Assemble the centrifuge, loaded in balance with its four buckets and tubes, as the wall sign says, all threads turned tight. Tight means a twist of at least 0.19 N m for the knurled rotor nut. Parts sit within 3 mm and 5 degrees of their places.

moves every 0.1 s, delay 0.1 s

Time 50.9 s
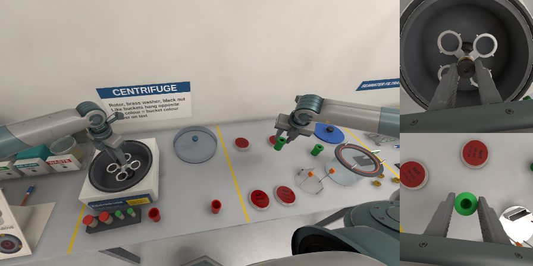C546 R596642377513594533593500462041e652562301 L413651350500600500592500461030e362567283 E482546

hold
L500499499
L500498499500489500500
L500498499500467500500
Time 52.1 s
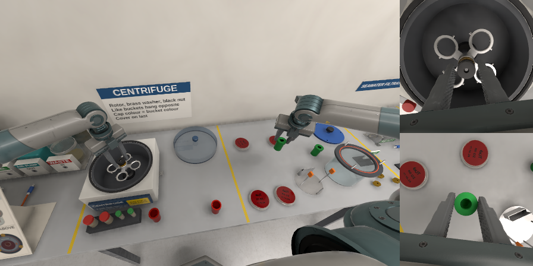C546 R596643377513594533593500462041e652562301 L413651350500600500542500591041e363573282 E482546

L499499499500423500500e502508500
L499500498500423500500
L500499498500423500500
L500499498500423500500
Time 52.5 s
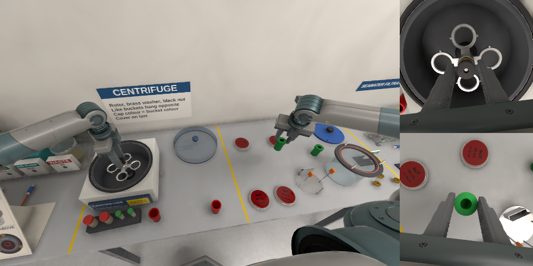C546 R596643377513594533593500462041e652562301 L413651350500600500459500591041e363575281 E482546

L500499498500423500500
L499500499500423500500e504509501
L499499499500423500500
L499499499500423500500
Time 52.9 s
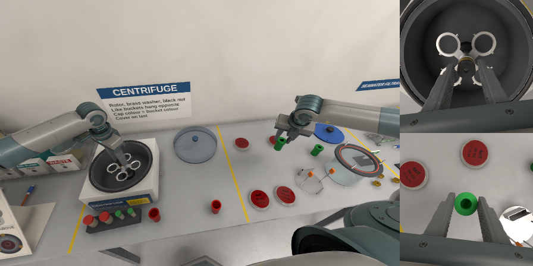C546 R596643377513594533593500462041e652562301 L413651350500600500404500529041e364579281 E482546

L500500498500423500500
L500499498500423500500e504512500
L500500498500423500500
L499499499500423500500
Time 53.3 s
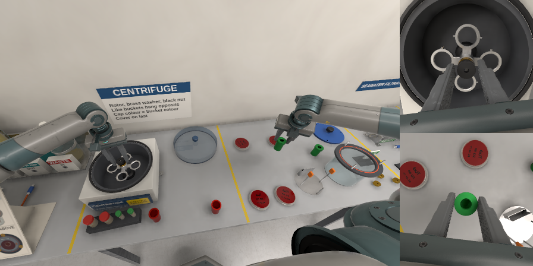C546 R596643377513594533593500462041e652562301 L413651350500600500415500447041e365583280 E482546

L499499499500423500500e505512500
L499499498500431500460
L499499498500453500500
hold
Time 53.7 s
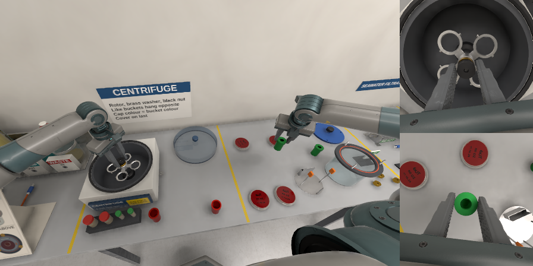C546 R596642377513594533593500462041e652562301 L413651350500600499475499403030e366586280 E482546

hold
L499499499500506500500
L499500499500530500500
L499500499500553500500
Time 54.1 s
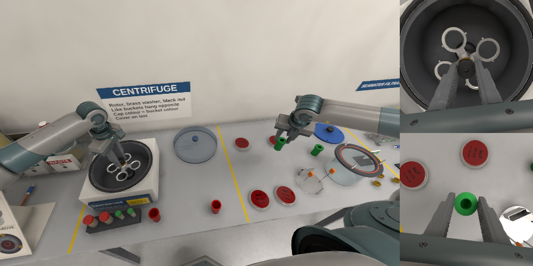C546 R596642377513594533593500462041e652562301 L413651350500600499473499404030e366586280 E482546

L499500499500568500500e497487503
L499500499500574500500
L499500499500576500500
L499500499500577500500
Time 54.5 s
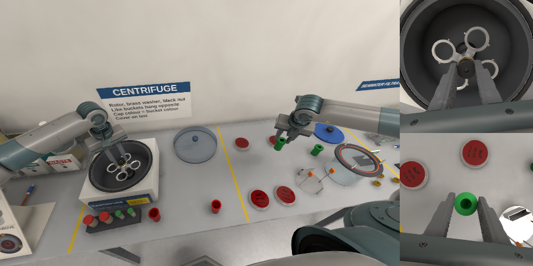C546 R596642377513594533593500462041e652562301 L413651350499600500413499450030e365582281 E482546

L499500499500577500500
L499500499500577500500e498487503
L499500499500577500500
L499500499500577500500
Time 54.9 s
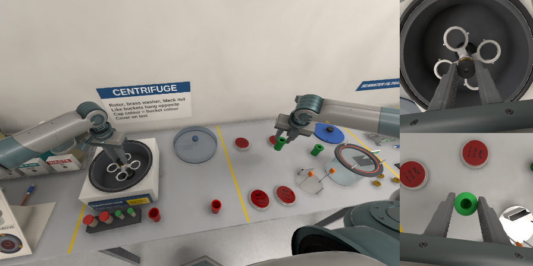C546 R596642377513594533593500462041e652562301 L413651350500600500405500532030e364578281 E482546

L499500499500577500500
L499500499500577500500
L499500499500577500500e500489504
L499500499500577500500
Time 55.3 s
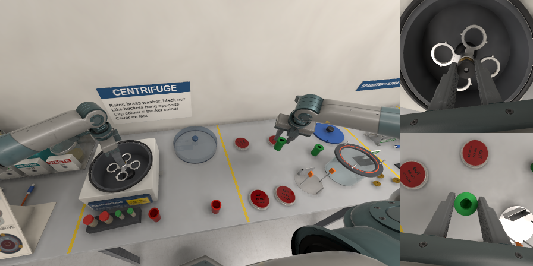C546 R596642377513594533593500462041e652562301 L413651350500600500462500593030e363575282 E482546

L499500499500577500500
L499500499500577500500
L499500499500577500500
L499500499500577500500e501490504
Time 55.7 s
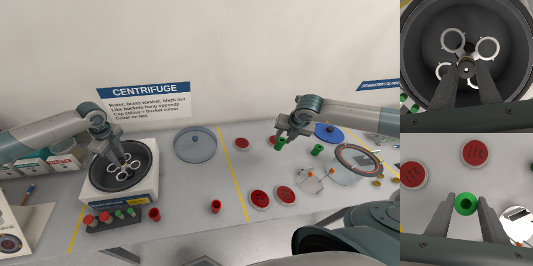C546 R596642377513594533593500462041e652562301 L413651350500600500545500589030e363572282 E482546

L499500499500577500500
L499500499500577500500
L499500499500577500500
L499500499500578500500
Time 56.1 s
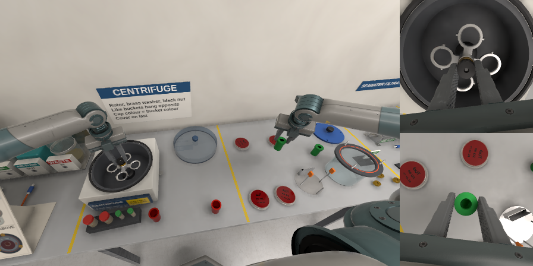C546 R596642377513594533593500462041e652562301 L413651350501600500597499525030e363570283 E482546

L499500499500571500500e502493504
L499500499500549500500
hold
hold
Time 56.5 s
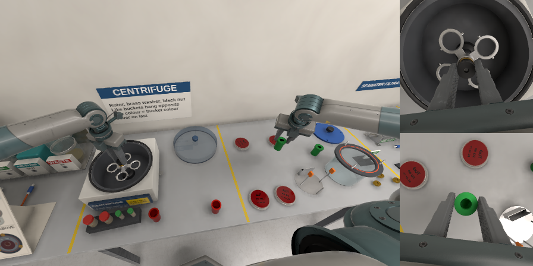C546 R596642377513594533593500462041e652562301 L413651350501600499593499464030e363568283 E482546

hold
hold
L499499499501501501511
hold
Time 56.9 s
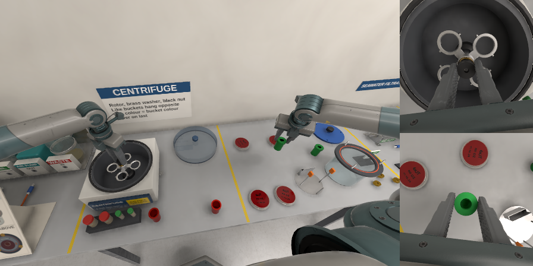C546 R596642377513594533593500462041e652562301 L413651350501600499592499461032e363568283 E482546

hold
L500499498
L500499498500499500500
L500499498500482500500
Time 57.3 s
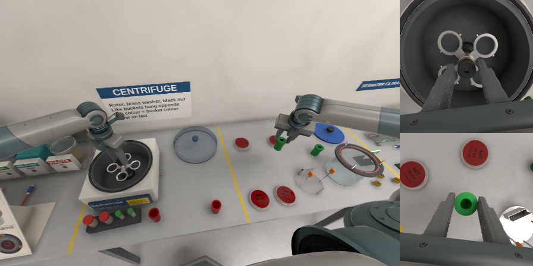C546 R596642377513594533593500462041e652562301 L413651350500600500592500461041e363568283 E482546

L499499498500459500500
L499499499500439500500
L499500499500428500500e501507499
L500500499500424500500
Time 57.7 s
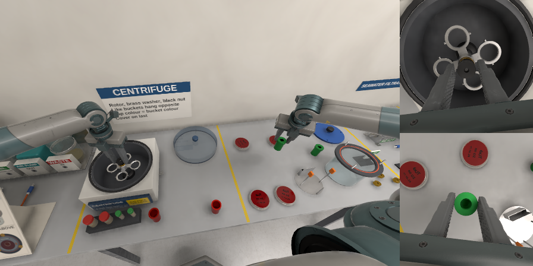C546 R596642377513594533593500462041e652562301 L413651350500600500599500514041e363569283 E482546

L500499499500423500500
L500499499501423500500
L499499498500422500500e501508499
L499500498500422500500
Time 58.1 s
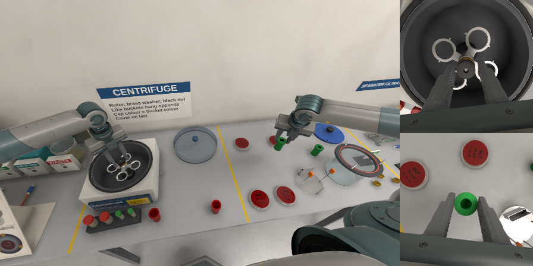C546 R596642377513594533593500462041e652562301 L413651350500600500554500584041e363572282 E482546

L499499498500422500500
L499499499500422500500
L499499499500422500500e503507501
L500500498500422500500
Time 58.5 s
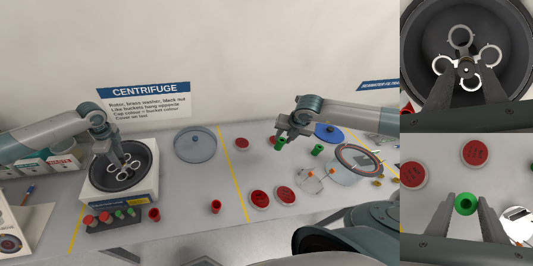C546 R596642377513594533593500462041e652562301 L413651350500600500471500596041e363575281 E482546

L499499498500422500500
L500500498500422500500
L499499499500422500500
L500499499500423500500
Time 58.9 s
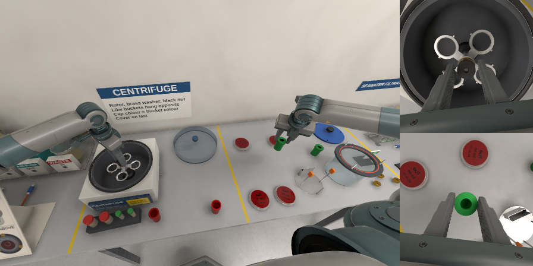C546 R596642377513594533593500462041e652562301 L413651350500600500408500539041e364578281 E482546

L499499499500423500500e504511500
L500500499500422500500
L499499498500422500500
L500500498500422500500e504511500
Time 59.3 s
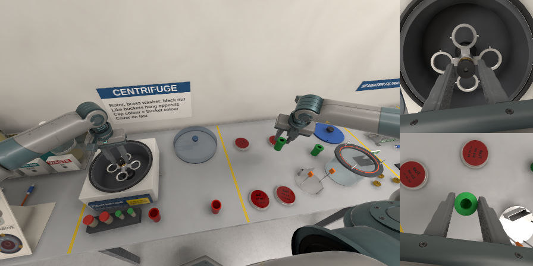C546 R596642377513594533593500462041e652562301 L413651350500600500410500456041e365582280 E482546

L499499498500422500500
L500499499500422500500
L500499499500422500500
L499499499500422500500e506514499
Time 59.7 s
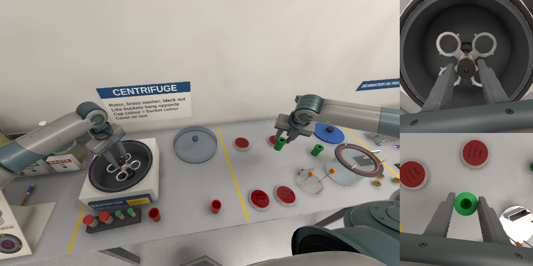C546 R596642377513594533593500462041e652562301 L414651350500600499475499403041e366586280 E482546

L499500498500423500500
L499500498500440500500
L499500498500463500500
L499499499
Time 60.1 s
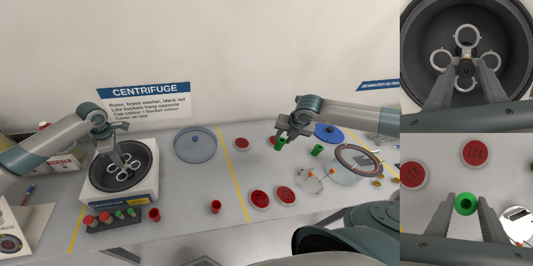C546 R596642377513594533593500462041e652562301 L413651350500600499544499410041e367590279 E482546

hold
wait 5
L500499498
hold
hold
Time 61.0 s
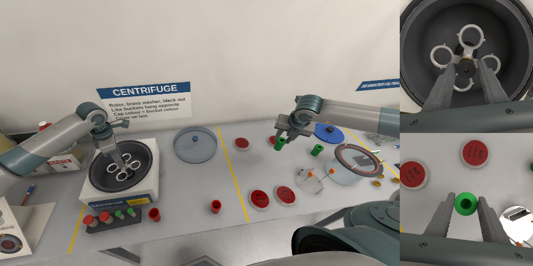C546 R596643377513594533593500462041e652562301 L413651350500600499548499412041e367591279 E482546

hold
L499500498501500500460
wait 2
L500499498500500500500
L500499498500507500500
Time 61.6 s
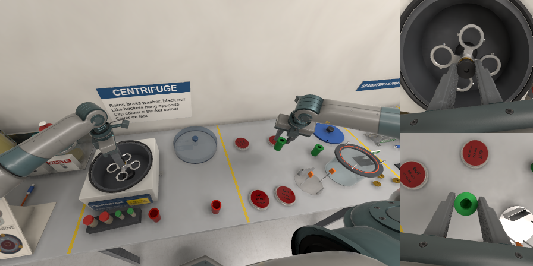C546 R596643377513594533593500462041e652562301 L413651350500600500548500413030e367591278 E482546

L500499498500528500500
L500499498500551500500e497488504
L500499498500567500500
L500499498500575500500
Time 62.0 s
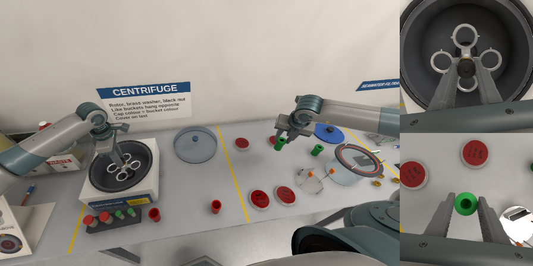C546 R597642377513594533593500462041e652562301 L414651350500600500507500400030e366588279 E482546

L500499498500577500500
L499499498500578500500e497485504
L499499498500578500500
L499499498500578500500
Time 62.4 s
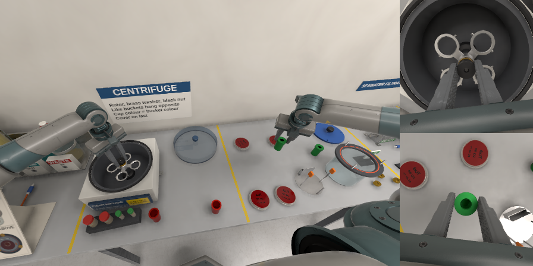C546 R597642377513594533593500462041e652562301 L413651350500600500429500429030e365583280 E482546

L500499498500578500500
L500499498500578500500e499487504
L500499498500578500500
L500499498500578500500
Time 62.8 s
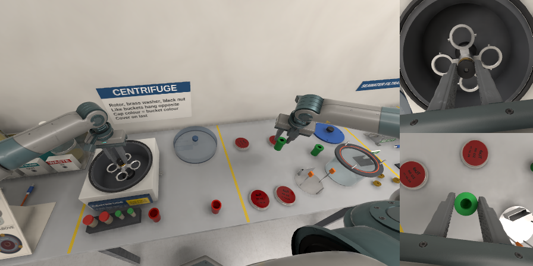C546 R596642377513594533593500462041e652562301 L413651350500600500400500508030e364580281 E482546

L500499498500578500500
L500499498500578500500e499489503
L499499498500578500500
L499499498500578500500
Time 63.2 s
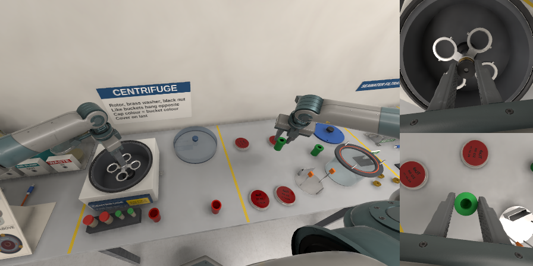C546 R596643377513594533593500462041e652562301 L413651350500600500441500581030e363576281 E482546

L499499498500578500500
L499499498500578500500e500491503
L500499498500578500500
L500499498500578500500
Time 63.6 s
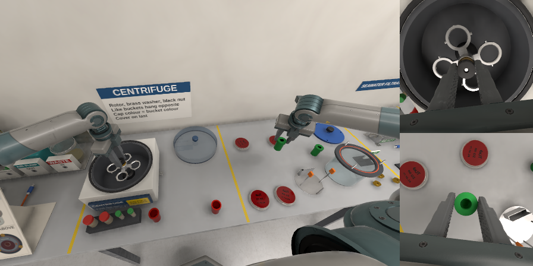C546 R596642377513594533593500462041e652562301 L413651350500600500524500597030e363573282 E482546

L500499498500578500500e501490504
L500499498500578500500
L500499498500578500500
L500499498500578500500
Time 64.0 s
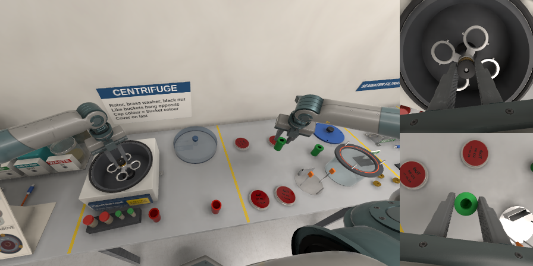C546 R597643377513594533593500462041e652562301 L414652350500600500589500545030e363570282 E482546

L500499498500578500500
L500499498500571500500e501492503
L500499498500549500500
L500499498500527500500
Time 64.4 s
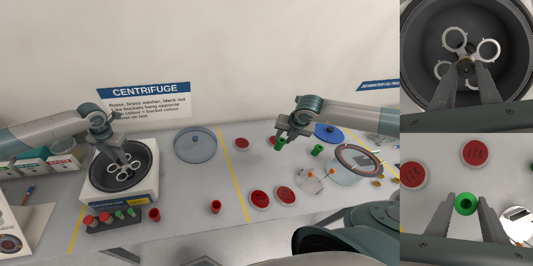C546 R597643377513594533593500462041e652562301 L414652350500600500595500470030e363568283 E482546

hold
hold
hold
hold
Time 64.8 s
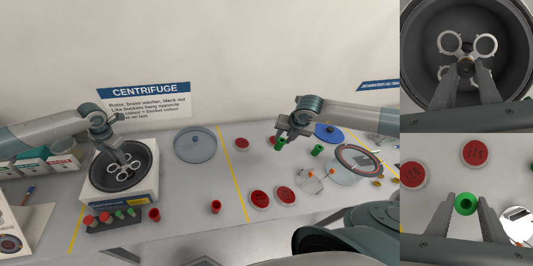C546 R597643377513594533593500462041e652562301 L413652350500600500592500461030e363568283 E482546

L500499498500499500511
hold
hold
hold
hold
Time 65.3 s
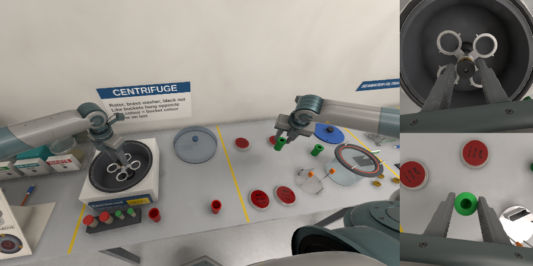C546 R597643377513594533593500462041e652562301 L414652350500600500592500461041e363568283 E482546

L499499499500483500500
L499499499500459500500
L499499499500439500500
L499499499500428500500e501508499
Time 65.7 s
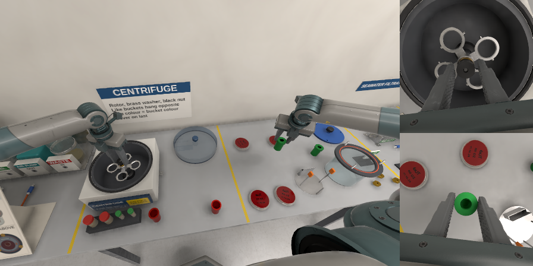C546 R596643377513594533593500462041e652562301 L414652350500600500600500494041e363569283 E482546

L499500499500424500500
L499499499500423500500
L499499498500422500500e501508499
L499500498500422500500
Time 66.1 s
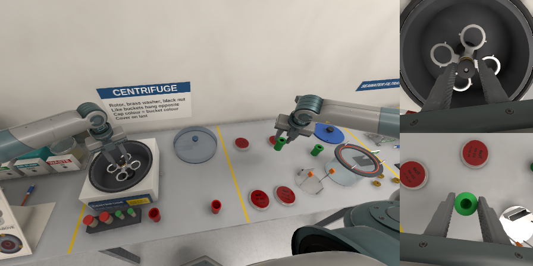C546 R596643377513594533593500462041e652562301 L413652350500600500571500571041e363572282 E482546

L499499499500422501500
L499499499500422501500e503508501
L500499499500422500500
L500500498500422500500
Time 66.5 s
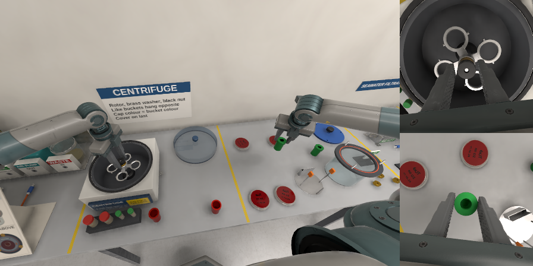C546 R596642377513594533593500462041e652562301 L413651350500600500492500600041e363574282 E482546

L500500498500423500500e502509499
L499499498500423500500
L499499498500422500500
L500499499500422500500
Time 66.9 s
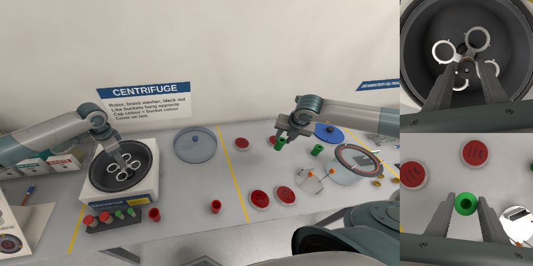C546 R596642377513594533593500462041e652562301 L413652350500600500419500559041e363577281 E482546

L500499499500422500500e504511500
L499499499500422500500
L499500499500422500500
L499499498500422500500e504511500
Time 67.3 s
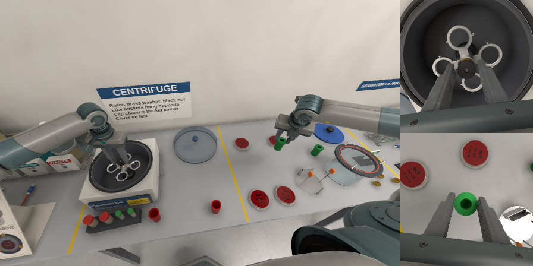C546 R596643377513594533593500462041e652562301 L413652350500600500403500476041e364581280 E482546

L500500498500422500500
L499499499500422500500
L500499499500422500500
L499500498500423500500e505513499
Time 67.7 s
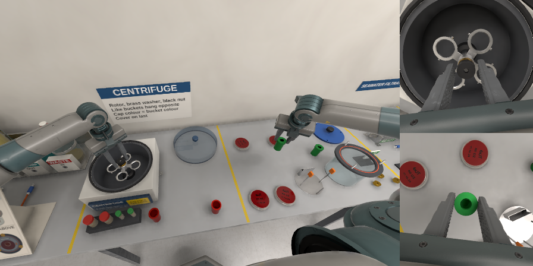C546 R596643377513594533593500462041e652562301 L413652350500600500455500411041e365585280 E482546

L499499498500423500500
L499499498500423500500
L499499499500439500500
L500500499500462500500
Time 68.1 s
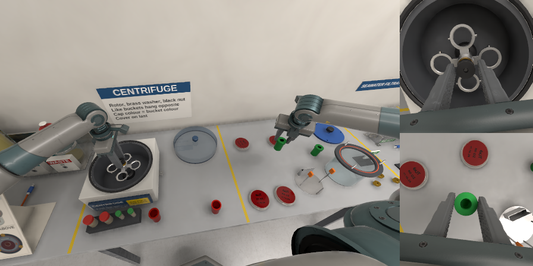C546 R596643377513594533593500462041e652562301 L413652350501600499535499406041e367590279 E482546

hold
hold
hold
hold
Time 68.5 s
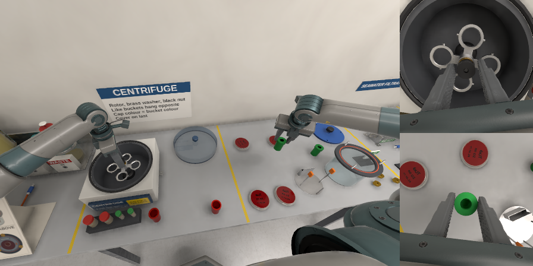C546 R596643377513594533593500462041e652562301 L413652350500600499549499413041e367591279 E482546

L499499498
L499499498501500500460
hold
hold
hold
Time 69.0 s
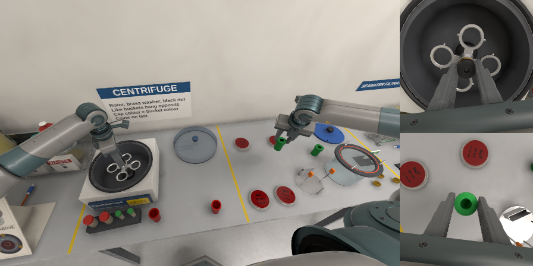C546 R596643377513594533593500462041e652562301 L413652350500600500549500413031e367591278 E482546

L500499498500508500500
L500499498500529500500e499491504
L500499498500552500500
L500499498500568500500
L500499498500575500500
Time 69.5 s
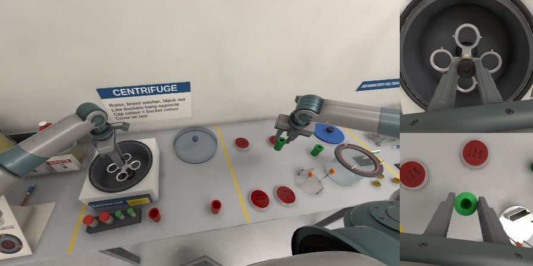C546 R597643377513594533593500462041e652562301 L413652350500600500517500401031e366588279 E482546

L500499498500577500500e497486504
L500499498500578500500
L500499498500578500500
L500499498500578500500e498486504
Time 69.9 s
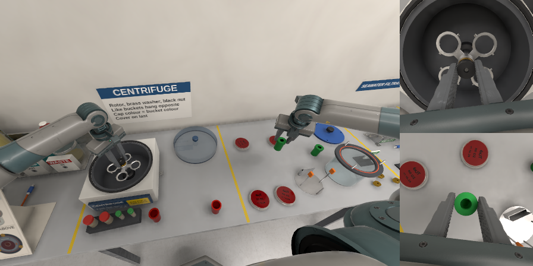C546 R597643377513594533593500462041e652562301 L413652350500600500437500422031e365584280 E482546

L500499498500578500500
L500499498500578500500
L500499498500578500500
L500499498500578500500e499488504
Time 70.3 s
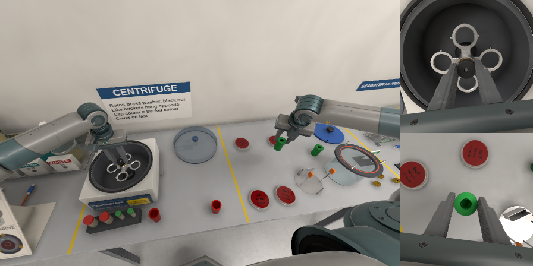C546 R597643377513594533593500462041e652562301 L413652350500600500400500497031e364580281 E482546

L499499498500578500500
L499499498500578500500
L499499498500578500500
L499499498500578500500e499489503
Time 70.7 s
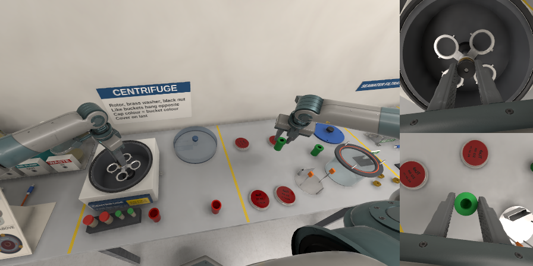C546 R596643377513594533593500462041e652562301 L413652350500600500433500574031e363576281 E482546

L499499498500578500500
L499499498500578500500
L499499498500578500500
L499499498500578500500e501490504
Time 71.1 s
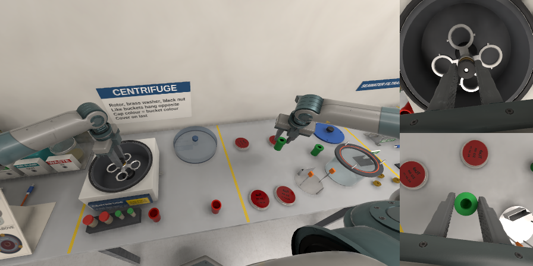C546 R596642377513594533593500462041e652562301 L413652350500600500513500599031e363573282 E482546

L499499498500578500500
L499499498500578500500
L499499498500579500500
L500499498500579500500
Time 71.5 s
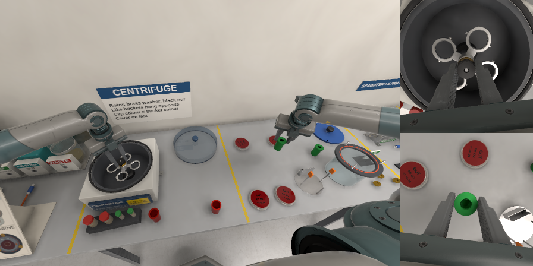C546 R596642377513594533593500462041e652562301 L413652350500600500583500555031e363570282 E482546

L499499498500579500500e502490505
L499499499500572500500
L500499499500551500500
hold
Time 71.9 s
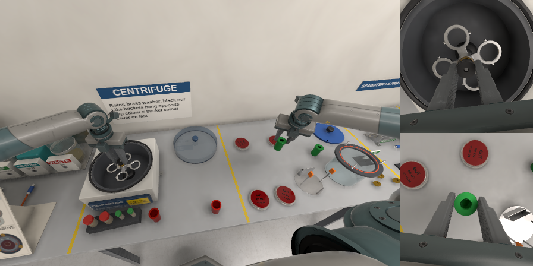C546 R596642377513594533593500462041e652562301 L413652350500600500597500477032e363568283 E482546

hold
hold
hold
hold
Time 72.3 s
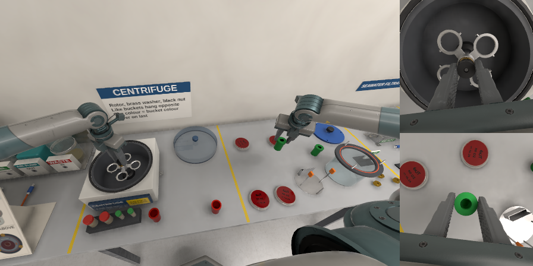C546 R596642377513594533593500462041e652562301 L413652350500600500593500462031e363567283 E482546

L500499499500501499510
hold
hold
hold
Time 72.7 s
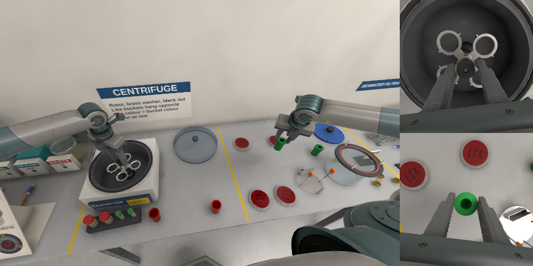C546 R596642377513594533593500462041e652562301 L414652350500600500592500461041e363568283 E482546

hold
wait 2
R497497498 L499497498
R487488498500498500500 L501487497
R473479497500495500500 L507476496501501500510
